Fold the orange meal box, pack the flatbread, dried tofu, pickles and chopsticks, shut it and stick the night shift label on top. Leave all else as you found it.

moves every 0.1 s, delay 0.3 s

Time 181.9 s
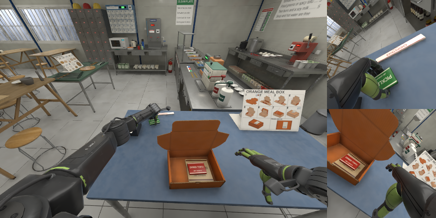C537 R585616295500600500495500600096t515464606i521630607m504630608r487631604l469625583e631568208 L481653412500600500529501404052t515490625i521423626m504423625r487424622l472423609e453584323

Lt500474496i500512498m500502499r501503499
Lt500474496i500515498m500506499l500502500
Li500516497m500507499l500503500
hold
hold
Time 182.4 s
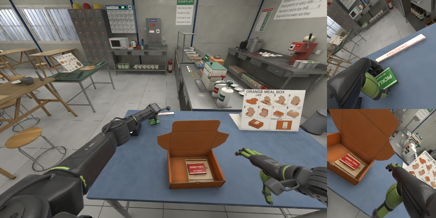C537 R585616295500600500495500600096t515464606i521630607m504630608r487631604l469625583e631568208 L481653412500600501529501404050t516488624i521424625m504423625r488424622l472426609e453584323

L498495498
L498486497
L497471496500502499500
L495460490500504499500e465486504
L492455480500508500500e454484501
L490455469500513500500e446486495
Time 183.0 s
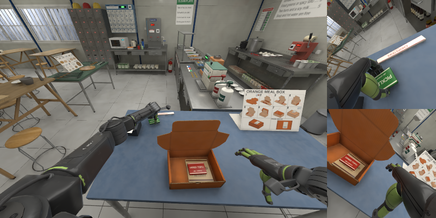C537 R585616295500600500495500600096t515464606i521630607m504630608r487631604l469625583e631567208 L481649411499600500529500404050t516489624i522424625m504424625r488424622l472429609e450584323

L488464457499517500500e442489488
L487474448499520500500
L486482439499525500500
L487487430499529500500
L489493424499532500500e446487464
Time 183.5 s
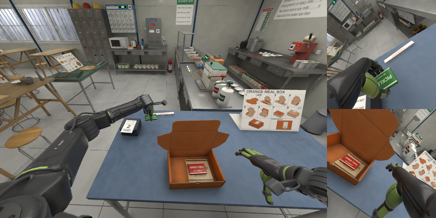C537 R585615295500600500495500600096t515464606i521630607m504630608r487631604l469625583e631567208 L477628396500600501507501400050t516489624i522424625m504424625r488424622l472429609e424577321

L493497423499534500500e452483463
L497499424498535500500
L500500425498535500500
L504500428499535500500
L510500432499534499500
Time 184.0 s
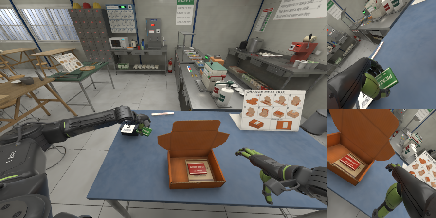C537 R585615295500600500495500600096t515464606i521630607m504630608r487631604l469625583e631567208 L472623358499600501452501412050t515489624i522424625m504424625r488424622l472429609e394571304

L520500439499532499500
L532499447499530500500
L544499460499527500500
L554500474499524500500e541520543
L561501486499520500500
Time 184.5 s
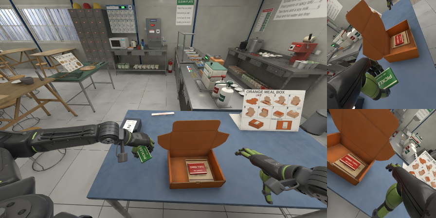C537 R585615296500600500495500600096t515464606i521630607m504630608r487631604l469625583e631568209 L478624322500600501410500457050t515489624i522424625m504424625r488424622l472429609e383566293

L564500495500515500500
L564501500500510500500
L562501503500507499500
L558502504500504499500
L552503505
